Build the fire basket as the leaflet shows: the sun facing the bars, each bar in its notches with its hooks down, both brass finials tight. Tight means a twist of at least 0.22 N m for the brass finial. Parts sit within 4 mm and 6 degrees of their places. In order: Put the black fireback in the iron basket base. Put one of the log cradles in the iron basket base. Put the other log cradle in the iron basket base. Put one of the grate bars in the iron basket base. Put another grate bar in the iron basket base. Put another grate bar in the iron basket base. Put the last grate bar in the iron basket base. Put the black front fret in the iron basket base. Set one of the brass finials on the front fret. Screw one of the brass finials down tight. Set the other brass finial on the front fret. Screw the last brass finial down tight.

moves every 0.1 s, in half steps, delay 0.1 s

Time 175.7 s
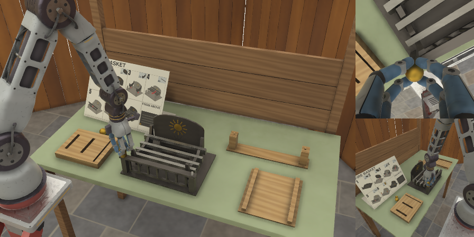C536 R439729519500600500560500420002t520492644i518509645m482510646r482490645e411579496

R500498500500530500500
R500498500500520500500
hold
hold
hold
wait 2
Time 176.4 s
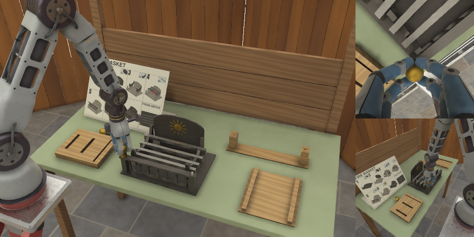C536 R439729519500600500545500411002t520491645i518509645m482510646r482490645e411579497

hold
R500496500
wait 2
Rt499508496i500486493m500483492r500515493
Rt499497499i500500498m500497497r500501498
Rt499484501i500515501m500513500r500486501
Rt499480502i500521502m500519501r500481502
Rt499480502i500522502m500521501r500478502
R500496500t500491501i500513501m500512501r500487501
R500480500t500498500i500504500m500504500r500495500
R498460502500498500500r500501500
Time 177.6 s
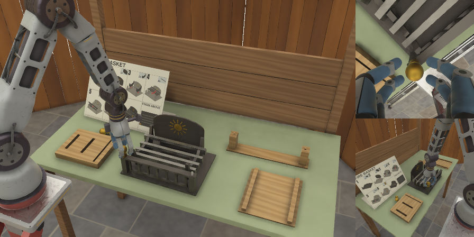C536 R439729519500600500544500410045t518469646i518530646m482530646r482470647e411579496

R491448517501484496500r500501500
R482450533499470494500i500499500r500501500
R476472542495452493500
R475496546491438492500
R477512547489430494500
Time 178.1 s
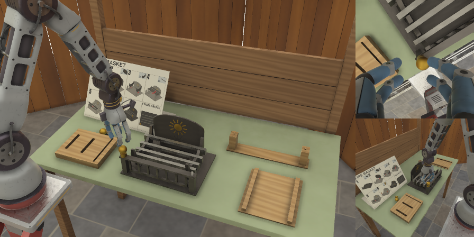C536 R436718525504600499561497421044t519470646i518530646m482530646r482470647e400573493

R478512543487430494500
R478514541487432492500
R477512538487432492500
R479512539487430494500
R478514541487430494500
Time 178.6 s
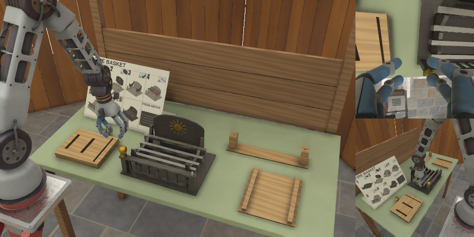C536 R430721536514599493595485474044t519470646i518530646m482530646r482470647e396576504

R478514541487432492500
R476512540485432491500
R477512538485432491500
R478514541485432491500
R478514541485432491500
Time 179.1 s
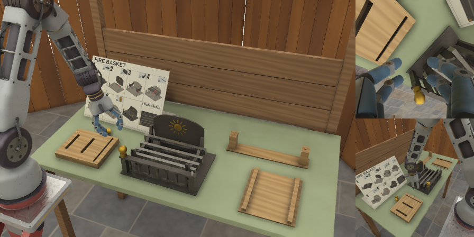C536 R425724547526596492590479538044t519470646i518530646m482530646r482470647e390580513

R476514540485432491500
R476512540483432491500
R476514542483432491500
R476514542484434489500
R476514540484434489500
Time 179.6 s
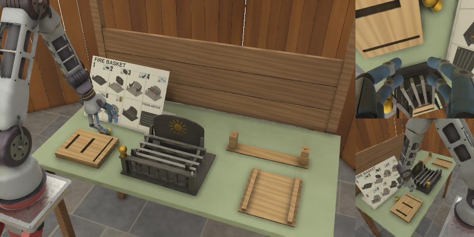C536 R420728557536593497553482583044t519470646i518530646m482530646r482470647e384584521

R476514542484432489500
R478514543484432487500
R478514545484434487500
R476514544484434487500
R476516544484432485500
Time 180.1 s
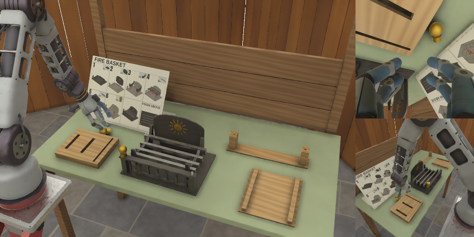C536 R414731569544589508492494600044t519470646i518530646m482530646r482470647e378589529

R475518546484434485500
R473528550484438487500
R472536552488446488500
R479540537491466492500
R491534519494484497500
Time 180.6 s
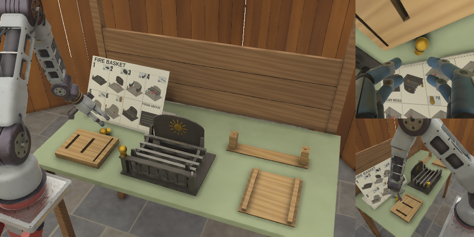C536 R406738583546585524435514575044t519470646i518530646m482530646r482470647e374596536

R497520506
R500506502500498500500
hold
hold
R500500500
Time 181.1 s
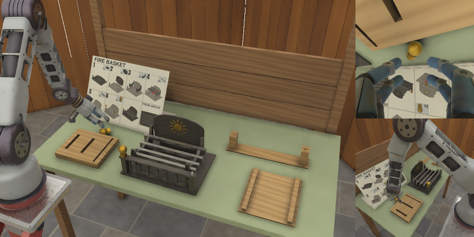C536 R405743586546585525430517569044t519470646i518530646m482530646r482470647e373600540

hold
R500502500
hold
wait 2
R504514501
R508526501498498500500
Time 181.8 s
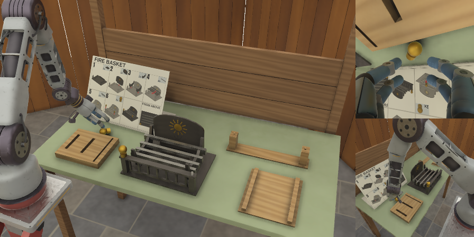C536 R405743586546585525430517569044t519470646i518530646m482530646r482470647e373600540

R510538502498496500500
R510542502
R510538502
R506526501
R502512502
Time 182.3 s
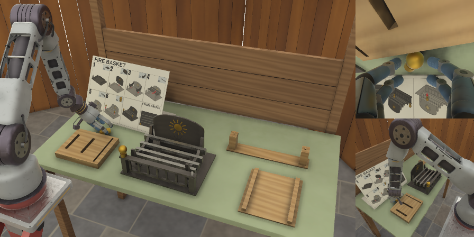C536 R408753586545586525429518568044t519470646i518530646m482530646r482470647e376607545

hold
R500500500
hold
Rt500501500i500498500m500499500r500502500
Rt500505500i500495500m500495500r500506500
Rt500508500i500492500m500492500r500509500
Rt500510500i500490500m500489500r500511500
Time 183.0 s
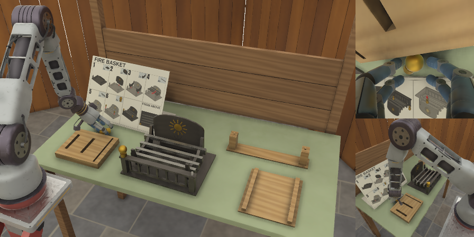C536 R408754586545585525429518568038t519473646i518527646m482528646r482473647e376609546

Rt500508500r500504500
Rt500503499i500495499m500495499r500506498
Rt500509496i500486494m500489495r500513494
Rt500515493i500477490m500482491r500521490
R500498500t500516493m500483492r500518492
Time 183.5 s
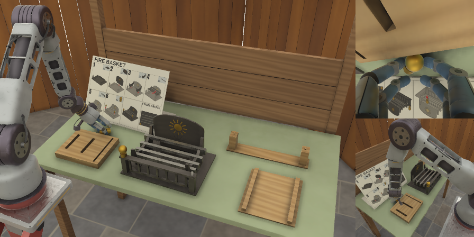C536 R408754586545585525429518568028t519478647i518522647m482517645r482484645e376609546

R500480500t500519493i500476490m500487495r500513495
R500458498m500492498r500508498
R505428495504502499500
R512406488507508497500m500492497
R528396468505518497500
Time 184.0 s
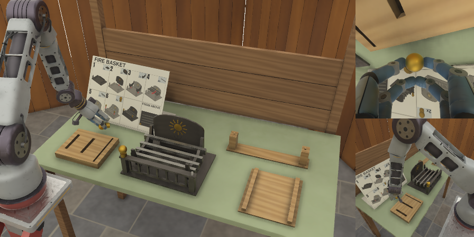C536 R408746586546585526429517568026t519479646i518521646m482507642r482495641e375602542

R547400454501528496500
R564418438496538499500
R572440430491548506500
R581460423489556514500
R583472422490560521500
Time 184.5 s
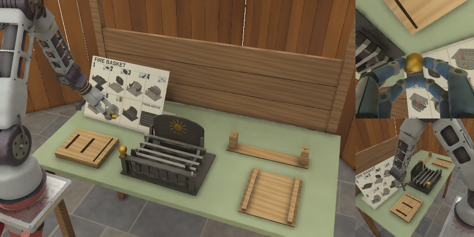C536 R423722570551586508455518587026t519479646i518521646m482507642r482495641e380585524

R583484422491562525500
R581490425495560530500
R578496427502560535500
R578498429508558536500
R576498428514556537500
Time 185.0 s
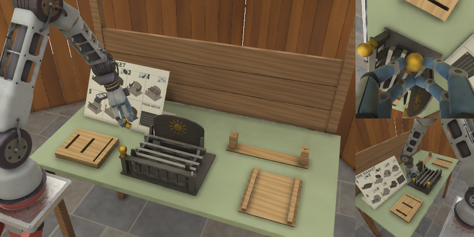C536 R444719549523596484503515599026t519479646i518521646m482507642r482495641e397582513

R574498430520556536500
R572498430526556533500
R570500429529554532500
R568500429533552528500
R565500431536552525500
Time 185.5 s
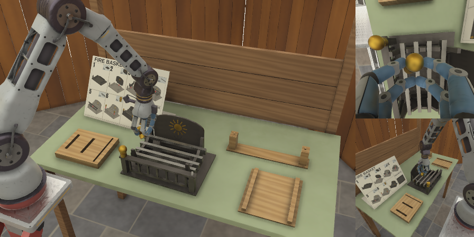C536 R462719531487599504548503588026t519479646i518521646m482507642r482495641e418583497

R564500428539552519500
R564500428542552516500
R564502428545552510500
R564502428544554504500
R564502426543554498500
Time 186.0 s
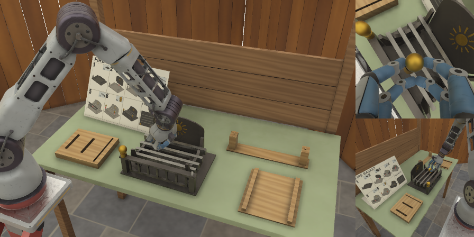C536 R477719516484589543581487558026t519479646i518521646m482507642r482495641e433587475

R565502424540554493500
R569502421535556488500
R572502419530554483500
R566512425521544484500
R558522435512532488500
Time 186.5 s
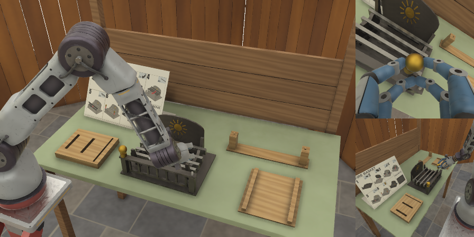C536 R498719494523566571594467500026t519479646i518521646m482507642r482495641e440592454

R540528460505520495500
R520528481
R505518495500502500500
hold
hold
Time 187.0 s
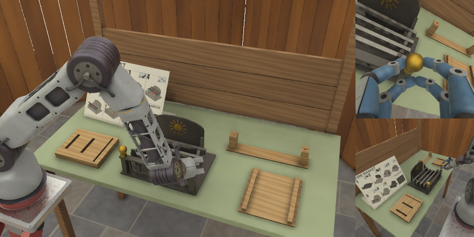C536 R505725486534563570592464488026t519479646i518521646m482507642r482495641e446599447

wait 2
R500502500
R500506500502500502500
R500510502504500503500
R500512502
R502512500
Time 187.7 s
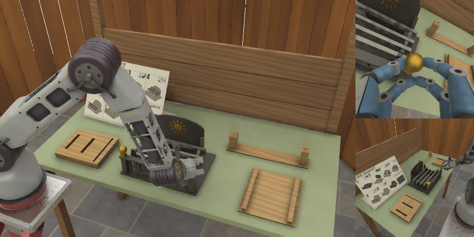C536 R505726486533562571593465487026t519479646i518521646m482507642r482495641e447600447

R502510500502500500500
R500510500
R500510500
R500510500
R500512500
